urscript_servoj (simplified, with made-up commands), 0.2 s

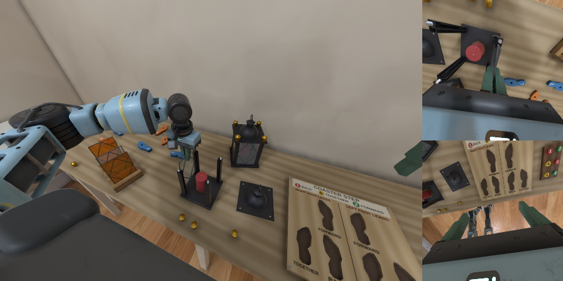R joints -3 141 39 105 134 -81 40, 438 -268 405, 0 0 -100, 0 -100 0, 110. L joints 108 52 -87 105 88 -91 51, 487 270 184, -1 0 -100, 3 100 0, 3. Torso joints 443. Base. Head 23 40. Camera 171 33 593, 70 30 -65, 39 -92 0
right: servoj([-0.0524, 2.4549, 0.6820, 1.8329, 2.3334, -1.4167, 0.6993])
right: rq_move(0)
left: servoj([1.8926, 0.9108, -1.5233, 1.8310, 1.5401, -1.5805, 0.8940])
left: rq_move(247)
set_torso([0.443])
set_base([0.000, 0.000, 0.0000])
set_head([0.4001, 0.7045])

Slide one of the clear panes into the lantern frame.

left: servoj([1.8425, 0.9084, -1.5368, 1.8250, 1.4964, -1.5360, 0.8912])
left: rq_move(255)
